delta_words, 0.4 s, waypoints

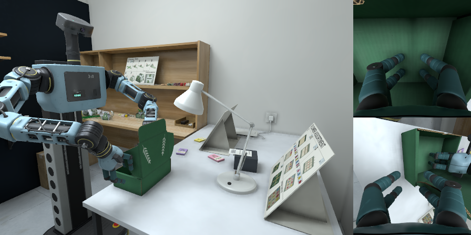R -199 357 669, 29 82 49, 39 -57 72, 44, tips 19 -30 131, 19 30 131, -19 23 130, -19 -30 131. L -118 449 847, 0 100 0, 49 0 87, 30, tips 19 24 131, 19 -23 131, -19 -23 131, -19 24 131. Base. Camera 1212, 0 21 98, 100 -1 0

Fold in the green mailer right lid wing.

R right 11 down 2 away 31 tipnear 5 ccw 1 tipright 2 close 1t500500500i500501501m500513502r500500500 L right 1 down 12 away 1 ccw 1 open 7t500501500i500494502m500493502r500502502 B500500500
